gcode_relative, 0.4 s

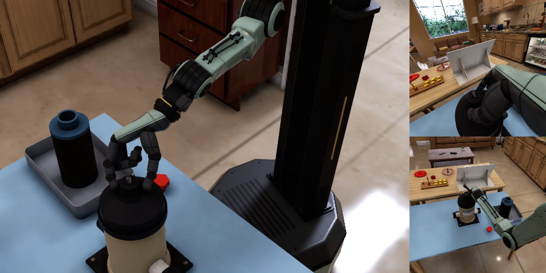R 670 323 300, 35 59 -73, 86 -51 0, 32, tips 19 21 148, 20 92 150, 8 53 81, -13 50 71. Camera 904 1093 1155, -35 -65 -67, -88 47 1

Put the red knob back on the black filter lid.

G91 G1 X-12.3 Y-19.2 Z24.5 A0.0 B0.0 C0.0 S36.5
M100 (thumb) 0.1 -2.2 0.0
M100 (index) 0.0 2.4 0.0
M100 (middle) 0.0 -0.4 5.8
M100 (ring) 0.0 -1.1 5.3
